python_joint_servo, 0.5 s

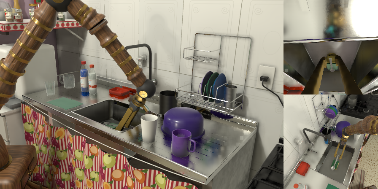R joints -1 32 111 30 62 21, 693 158 77, -35 44 -83, -67 -74 -11, 40. Camera 675 -1177 719, 8 94 -32, 100 -9 1
arm.servo_j([-0.022, 0.565, 1.935, 0.532, 1.090, 0.365])
arm.gripper.move(0.040)

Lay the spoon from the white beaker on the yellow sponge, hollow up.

arm.servo_j([0.012, 0.501, 1.876, 0.488, 1.209, 0.410])
